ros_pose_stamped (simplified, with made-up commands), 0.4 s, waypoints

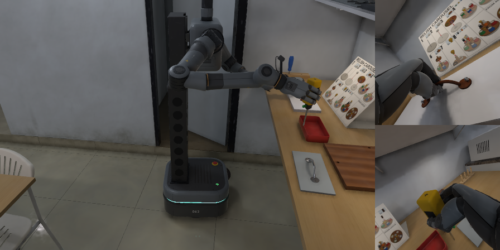R 474 -508 264, 78 41 -48, 47 -88 2, 36, tips 22 19 124, 26 71 125, 6 71 124, -15 70 121. L 665 48 40, 53 3 -85, -85 -6 -53, 0, tips 17 -41 123, 24 -52 125, 6 -52 124, -13 -40 63. Base. Camera -16 -1587 702, -2 88 -48, 100 2 -1
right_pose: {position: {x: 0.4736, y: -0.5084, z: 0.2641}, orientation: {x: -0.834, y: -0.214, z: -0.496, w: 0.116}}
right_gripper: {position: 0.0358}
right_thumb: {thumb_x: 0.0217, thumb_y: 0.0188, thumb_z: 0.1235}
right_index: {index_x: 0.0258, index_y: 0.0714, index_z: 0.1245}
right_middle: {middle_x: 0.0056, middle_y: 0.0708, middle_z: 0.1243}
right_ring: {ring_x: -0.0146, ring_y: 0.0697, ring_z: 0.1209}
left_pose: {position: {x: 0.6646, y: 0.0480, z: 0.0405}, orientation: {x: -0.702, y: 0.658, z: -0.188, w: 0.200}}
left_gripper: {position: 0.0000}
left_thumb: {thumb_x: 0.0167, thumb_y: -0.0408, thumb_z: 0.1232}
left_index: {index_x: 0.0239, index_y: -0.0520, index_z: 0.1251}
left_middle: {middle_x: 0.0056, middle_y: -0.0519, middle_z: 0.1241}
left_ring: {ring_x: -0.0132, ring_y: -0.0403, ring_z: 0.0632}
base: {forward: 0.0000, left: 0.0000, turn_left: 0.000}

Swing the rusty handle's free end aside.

right_pose: {position: {x: 0.4731, y: -0.5082, z: 0.2650}, orientation: {x: -0.834, y: -0.214, z: -0.496, w: 0.116}}
right_gripper: {position: 0.0212}
right_thumb: {thumb_x: 0.0233, thumb_y: 0.0489, thumb_z: 0.1145}
right_index: {index_x: 0.0247, index_y: 0.0539, index_z: 0.1203}
right_middle: {middle_x: 0.0056, middle_y: 0.0618, middle_z: 0.1213}
right_ring: {ring_x: -0.0146, ring_y: 0.0657, ring_z: 0.1199}
left_pose: {position: {x: 0.6653, y: 0.0482, z: 0.0695}, orientation: {x: -0.702, y: 0.657, z: -0.188, w: 0.200}}
left_thumb: {thumb_x: 0.0177, thumb_y: -0.0446, thumb_z: 0.1220}
left_index: {index_x: 0.0239, index_y: -0.0470, index_z: 0.1240}
left_middle: {middle_x: 0.0056, middle_y: -0.0514, middle_z: 0.1239}
left_ring: {ring_x: -0.0132, ring_y: -0.0413, ring_z: 0.0619}
base: {forward: -0.0001, left: 0.0000, turn_left: 0.000}
